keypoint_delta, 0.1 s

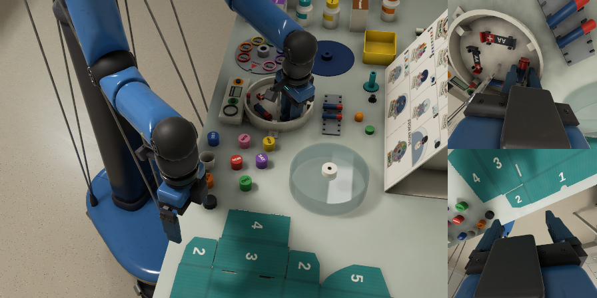R -122 969 692, 0 100 0, -45 0 -89, 94. L 111 1088 1084, -6 99 9, 55 11 -83, 25. Base. Camera 1113, -4 75 66, 100 5 0

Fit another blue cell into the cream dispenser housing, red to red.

R500500500 L500486501 B500500500
